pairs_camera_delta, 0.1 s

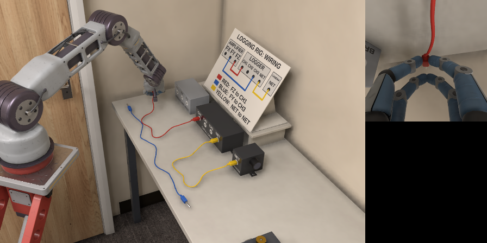R -140 -152 2031, -9 20 98, -99 8 -11, 8, tips 18 -12 146, 18 11 146, -18 6 146, -18 -4 146. Base. Camera 1098, 0 -82 -57

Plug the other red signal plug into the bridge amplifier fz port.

position x=+12 y=+6 z=-21 rotation rx=+0.0 ry=+10.3 rz=+7.2 grip=-8 thumb thumb_x=+0 thumb_y=+20 thumb_z=-10 index index_x=+0 index_y=-28 index_z=-15 middle middle_x=+0 middle_y=-26 middle_z=-16 ring ring_x=+0 ring_y=+27 ring_z=-17
